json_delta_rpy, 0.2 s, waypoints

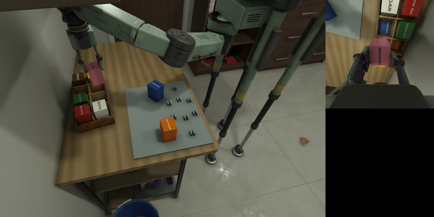R 799 31 980, -1 0 -100, 98 22 -1, 49. Base. Camera 681 687 1410, -17 -64 -75, -97 26 1

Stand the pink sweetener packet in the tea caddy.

{"arm": {"position": {"x": 14.2, "y": -10.2, "z": -6.0}, "rotation": {"roll": -0.2, "pitch": -1.0, "yaw": -6.5}, "grip": 0.40}, "base": {"forward": 0.0, "left": 0.2, "turn_left": 0.0}}
